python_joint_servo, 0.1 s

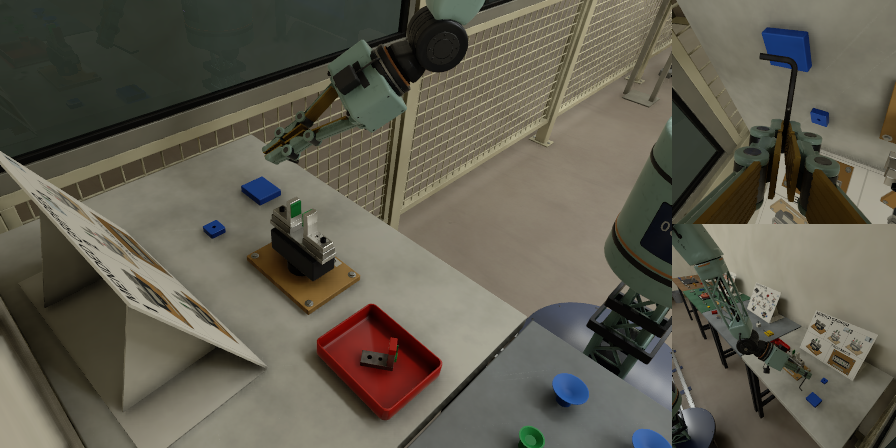R joints 42 41 124 -4 -37 -30, 702 -582 140, 61 -49 -62, 29 87 -40, 4. Torso joints 157. Camera 1172 64 635, -53 -55 -64, -73 68 3
arm.servo_j([0.728, 0.719, 2.166, -0.061, -0.644, -0.523])
arm.gripper.move(0.004)
torso.move(0.157)

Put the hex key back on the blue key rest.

arm.servo_j([0.725, 0.701, 2.109, -0.035, -0.460, -0.862])
arm.gripper.move(0.000)
